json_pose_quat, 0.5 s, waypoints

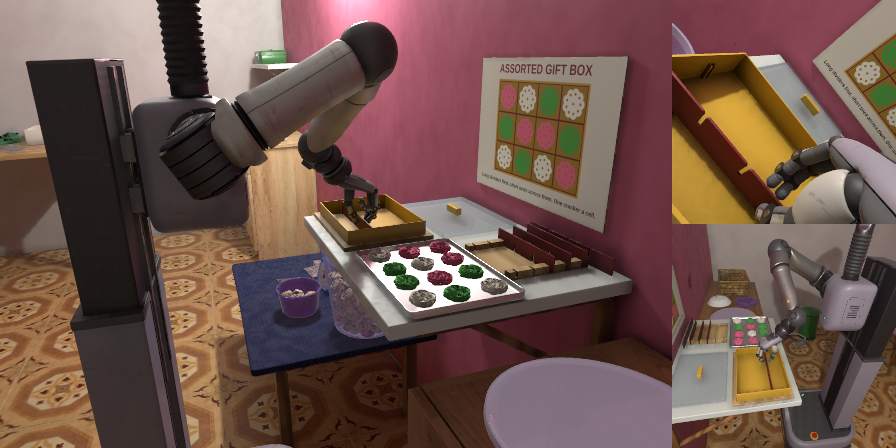R 375 134 37, 3 3 -100, 99 10 4, 14, tips 13 26 105, 20 53 105, 6 52 106, -9 34 55. Base. Camera 102 -879 382, 20 93 -32, 97 -22 -4
{"arm": {"position": [0.375, 0.134, 0.037], "rotation": [0.004, 0.670, 0.742, 0.021], "gripper": 0.014, "thumb": [0.013, 0.026, 0.105], "index": [0.020, 0.053, 0.105], "middle": [0.006, 0.052, 0.106], "ring": [-0.009, 0.034, 0.055]}, "base": [0.000, 0.000, 0.000]}

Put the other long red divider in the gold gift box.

{"arm": {"position": [0.430, 0.080, 0.076], "rotation": [0.051, 0.672, 0.735, 0.070], "gripper": 0.015, "thumb": [0.013, 0.025, 0.105], "middle": [0.006, 0.053, 0.105]}, "base": [0.000, 0.000, -0.001]}
